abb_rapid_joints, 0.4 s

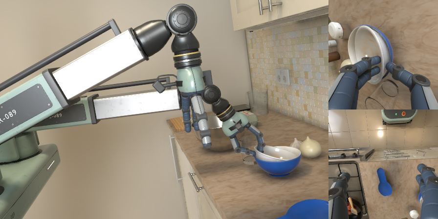R joints 7 109 166 0 -109 -97, 601 -242 269, 0 0 -100, 0 100 0, 126, tips 0 -75 146, 12 74 147, -12 74 147. L joints -8 88 252 0 -58 0, 836 60 91, 49 -7 -87, -86 12 -50, 9, tips 0 13 144, 12 -12 147, -12 -13 147. Torso joints 715. Camera 480 -916 451, 8 98 -17, 98 -11 -17
T_ROB_R: MoveAbsJ [7.4,108.8,166.5,0.0,-108.8,-97.4], vmax, fine, tool0;
T_ROB_R: g_MoveTo 126.1;
T_ROB_R: Set_thumb [0.0,-74.9,145.6];
T_ROB_R: Set_index [11.5,73.6,146.7];
T_ROB_R: Set_middle [-11.5,73.6,146.7];
T_ROB_L: MoveAbsJ [-7.9,88.2,251.7,0.2,-58.2,-0.1], vmax, fine, tool0;
T_ROB_L: g_MoveTo 8.7;
T_ROB_L: Set_thumb [0.0,13.1,143.8];
T_ROB_L: Set_index [11.5,-12.3,147.1];
T_ROB_L: Set_middle [-11.5,-13.0,147.2];
Set_torso [715.0];

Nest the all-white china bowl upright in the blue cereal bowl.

T_ROB_L: MoveAbsJ [-7.9,89.5,246.3,0.2,-59.5,-0.1], vmax, fine, tool0;
T_ROB_L: g_MoveTo 13.2;
T_ROB_L: Set_thumb [0.0,14.6,144.8];
T_ROB_L: Set_index [11.5,-15.3,147.0];
T_ROB_L: Set_middle [-11.5,-15.0,147.1];
